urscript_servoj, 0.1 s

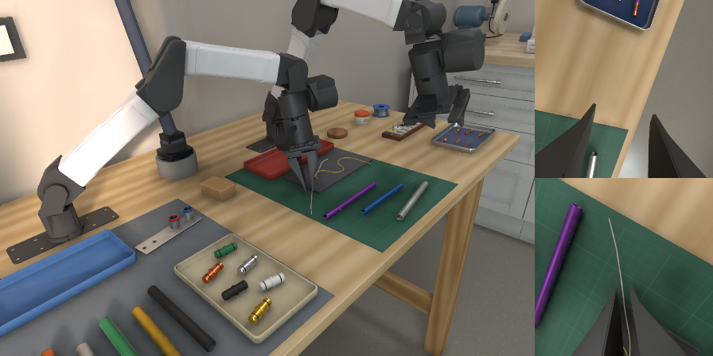R joints 66 56 47 72 107 -64, 341 112 24, 29 -5 -95, -75 -63 -20, 13. L joints -1 28 78 63 107 -83, 492 402 110, 18 30 -94, 96 14 23, 55. Camera 801 -412 417, -66 59 -47, 69 72 -7
servoj([1.1468, 0.9806, 0.8281, 1.2494, 1.8615, -1.1145]) # right
rq_move(211) # right
servoj([-0.0251, 0.4821, 1.3533, 1.1048, 1.8668, -1.4452]) # left
rq_move(68) # left

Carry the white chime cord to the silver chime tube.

servoj([1.1493, 1.0213, 0.7897, 1.2618, 1.8714, -1.0822]) # right
